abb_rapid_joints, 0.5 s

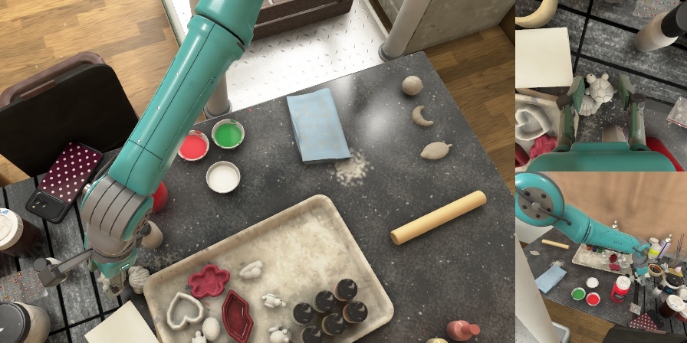R joints 54 30 38 -10 -45 22, 692 -582 495, 13 -38 -91, -94 -33 0, 48. Camera 883 -390 1272, -34 15 -93, 36 93 2
MoveAbsJ [53.8,30.1,37.9,-9.5,-45.4,22.4], vmax, fine, tool0;
g_MoveTo 47.6;

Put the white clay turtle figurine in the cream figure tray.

MoveAbsJ [53.8,27.9,44.8,-9.0,-50.0,21.5], vmax, fine, tool0;
g_MoveTo 43.0;
